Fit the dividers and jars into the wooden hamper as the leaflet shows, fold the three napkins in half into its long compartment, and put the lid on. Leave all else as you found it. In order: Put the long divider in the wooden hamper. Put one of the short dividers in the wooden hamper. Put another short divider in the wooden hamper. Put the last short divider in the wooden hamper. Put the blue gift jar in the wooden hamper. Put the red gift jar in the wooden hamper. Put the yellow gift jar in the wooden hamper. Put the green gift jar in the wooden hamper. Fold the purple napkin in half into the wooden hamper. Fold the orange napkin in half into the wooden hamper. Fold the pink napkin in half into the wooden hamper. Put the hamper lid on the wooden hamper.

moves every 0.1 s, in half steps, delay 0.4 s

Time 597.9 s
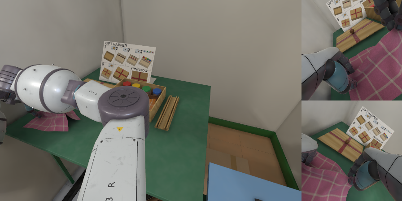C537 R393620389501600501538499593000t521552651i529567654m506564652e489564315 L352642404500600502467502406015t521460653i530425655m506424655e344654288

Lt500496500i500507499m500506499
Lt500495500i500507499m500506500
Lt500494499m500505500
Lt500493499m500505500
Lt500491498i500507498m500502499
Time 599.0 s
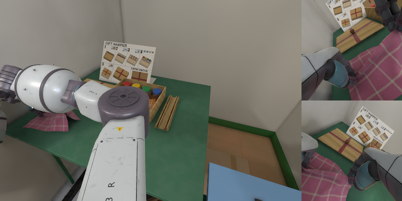C537 R393620389501600501538499593000t521552651i529567654m506564652e489564315 L352641404500600501467501406000t522453654i530435656m506438654e344653289

L497482499
L496480500
L494478501
L495480503
L495482503e502490512
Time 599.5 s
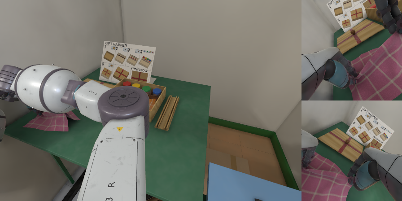C537 R393620389501600501538499593000t521552651i529567654m506564652e489564315 L351639404500600501467501406000t521452654i533437655m505440654e344652290

Re500508500 L497486502e504492511
L497490502
hold
hold
hold
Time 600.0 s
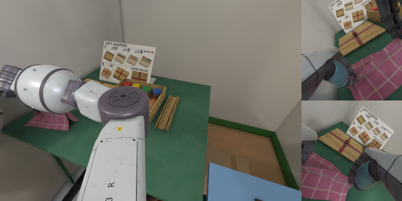C537 R393620389501600501538499593000t521552651i529567654m506564652e489564315 L350634404500600501467501406000t520452654i530437655m505440654e343649293

hold
R500498500 L500496500
L500492500
R502494499 L500486500498500501500
R503492498 L502480499
R506488499 L502472499
R506488499498500501500 L502464499
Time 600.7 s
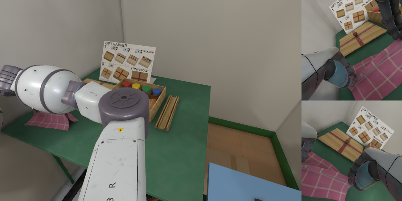C537 R393620389501600501538499593000t521552651i529567654m506564652e489565315 L350632404500600501467501406000t520452654i530437655m505440654e343649294

R508484498498498501500 L502456499
R509480500498498501500 L504450500
R512476498 L509446500498502501500
R517474497 L516444500e485466527
R525472495 L524446498499502498500e470464519
